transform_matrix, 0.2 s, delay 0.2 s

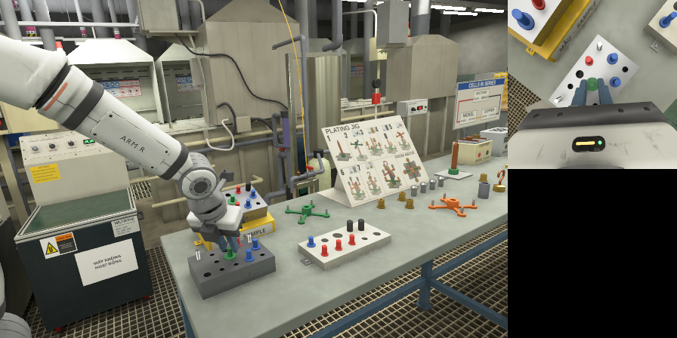R 489 -8 73, 39 19 -90, 42 -91 -1, 20. Base. Camera 139 -493 415, 66 71 -26, 71 -70 -9
matrix: 0.820 0.422 0.386 0.489 0.379 -0.906 0.185 -0.008 0.428 -0.006 -0.904 0.073; gripper: 0.020
base: 0.000 0.000 0.000

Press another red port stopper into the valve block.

matrix: 0.846 0.360 0.393 0.547 0.323 -0.933 0.159 -0.048 0.424 -0.007 -0.906 0.096
